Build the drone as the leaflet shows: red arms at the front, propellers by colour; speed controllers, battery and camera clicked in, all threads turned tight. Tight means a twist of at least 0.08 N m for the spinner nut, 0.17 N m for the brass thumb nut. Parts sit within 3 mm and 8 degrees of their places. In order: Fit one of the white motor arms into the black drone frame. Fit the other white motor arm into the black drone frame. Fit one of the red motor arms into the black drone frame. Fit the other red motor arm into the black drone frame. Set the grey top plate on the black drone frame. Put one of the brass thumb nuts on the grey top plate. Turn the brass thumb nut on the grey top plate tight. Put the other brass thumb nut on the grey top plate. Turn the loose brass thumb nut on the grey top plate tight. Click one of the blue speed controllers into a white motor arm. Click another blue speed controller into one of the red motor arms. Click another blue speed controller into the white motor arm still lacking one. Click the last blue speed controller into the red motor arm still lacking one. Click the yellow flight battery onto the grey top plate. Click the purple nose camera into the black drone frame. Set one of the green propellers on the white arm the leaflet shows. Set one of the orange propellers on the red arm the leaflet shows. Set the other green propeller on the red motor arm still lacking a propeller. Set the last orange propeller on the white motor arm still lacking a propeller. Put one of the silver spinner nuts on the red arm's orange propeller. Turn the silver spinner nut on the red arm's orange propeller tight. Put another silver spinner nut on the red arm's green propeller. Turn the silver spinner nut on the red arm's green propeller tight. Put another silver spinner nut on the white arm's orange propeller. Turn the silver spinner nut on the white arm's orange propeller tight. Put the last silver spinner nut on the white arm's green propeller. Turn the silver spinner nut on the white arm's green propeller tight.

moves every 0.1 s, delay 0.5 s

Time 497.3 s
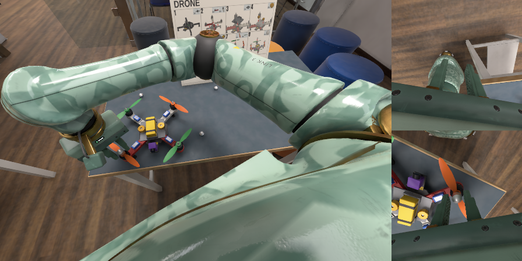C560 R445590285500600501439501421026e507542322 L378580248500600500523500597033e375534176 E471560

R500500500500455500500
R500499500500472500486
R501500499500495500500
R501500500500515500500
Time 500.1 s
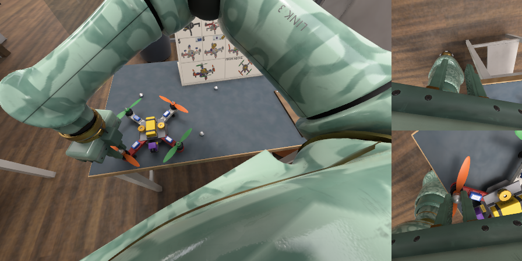C560 R445590285499600501519499598017e505511317 L378580248500600500523500597033e375534176 E471560

R502501498500536499500
R502501498500549499500e497488490
R502501498500543499500e498495495
R502501498500528500510
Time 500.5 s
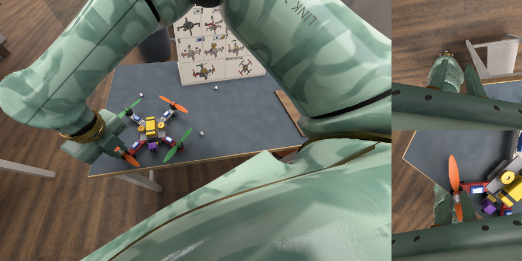C560 R445590285499600502551499586017e505507315 L378580248500600500523500597033e375534176 E471560

R502501498500506500509
R501501498500485500500
R500500499499463500500
R500499501500447500500
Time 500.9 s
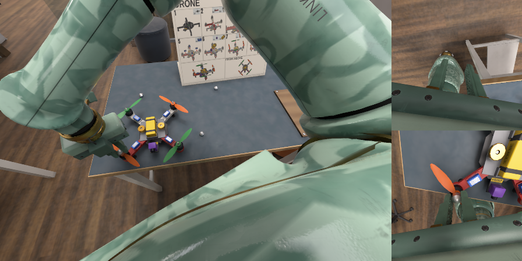C560 R445590286500600502589499546017e504502311 L378580248500600500523500597033e375534176 E471560

R500499501500441500500
R500499500500440500500
R500499499500439500500
R501499500500439500500
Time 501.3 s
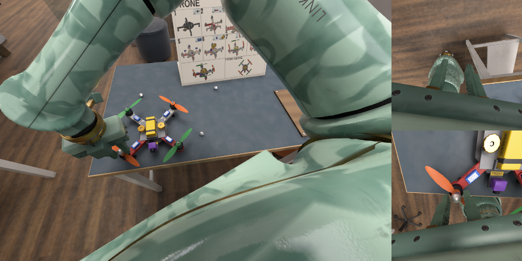C560 R445590285500600502588500547026e504502311 L378580248500600500523500597033e375534176 E471560

R501500500500439501500
R500500500500439501500
R500500500500439500500
R500500500500440500500
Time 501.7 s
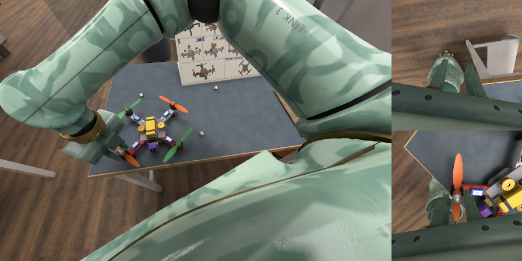C560 R445590285500600501522499598026e505512318 L378580248500600500523500597033e375534176 E471560

R500500499500440500500
R501499500500439501500
R500499500500439501500
R500500500500440501500
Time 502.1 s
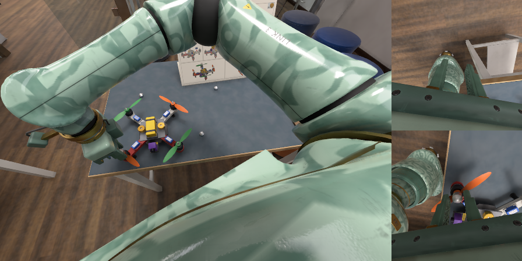C560 R445590285500600501438499578026e507523321 L378580248500600500523500597033e375534176 E471560

R500500499501440500500
R501500500501442500500
R501499500500455500500e499519497
R500500500500471500500
